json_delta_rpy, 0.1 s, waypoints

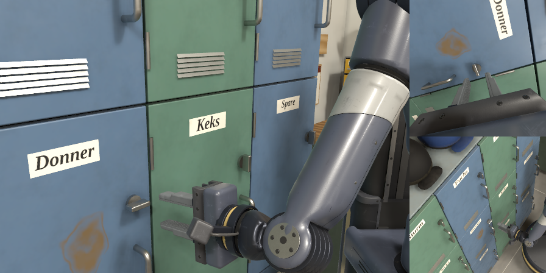R 85 -490 1044, -66 -74 -11, -13 -4 99, 36. Camera 643 -449 1316, -97 3 -26, 3 100 0

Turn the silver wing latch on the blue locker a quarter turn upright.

{"arm": {"position": {"x": -6.1, "y": -9.3, "z": -9.7}, "rotation": {"roll": -1.8, "pitch": 7.7, "yaw": -3.8}}}
